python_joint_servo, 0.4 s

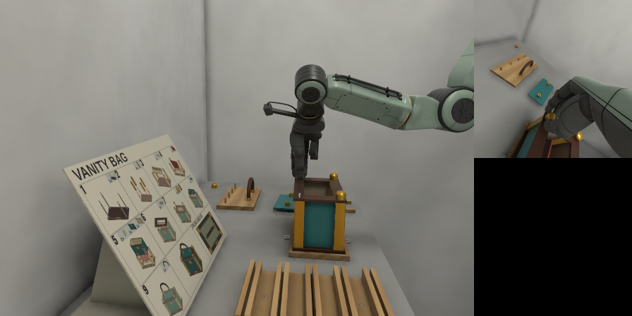R joints -27 24 82 -39 -112 91, 608 130 155, 0 0 -100, 22 -98 0, 13, tips 19 38 149, 32 70 151, 8 71 150, -14 51 67. Torso joints 784. Base. Camera 389 1086 373, 38 -91 -18, -92 -39 -1
arm.servo_j([-0.472, 0.428, 1.433, -0.678, -1.952, 1.593])
arm.gripper.move(0.013)
arm.move_thumb(0.019, 0.038, 0.149)
arm.move_index(0.032, 0.070, 0.151)
arm.move_middle(0.008, 0.071, 0.150)
arm.move_ring(-0.014, 0.051, 0.067)
torso.move(0.784)
base.move(0.000, 0.000, 0.000)

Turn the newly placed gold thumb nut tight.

arm.servo_j([-0.473, 0.394, 1.487, -0.681, -1.904, 1.496])
arm.gripper.move(0.017)
arm.move_thumb(0.019, 0.035, 0.148)
arm.move_index(0.032, 0.073, 0.150)
arm.move_middle(0.008, 0.074, 0.149)
arm.move_ring(-0.013, 0.050, 0.068)
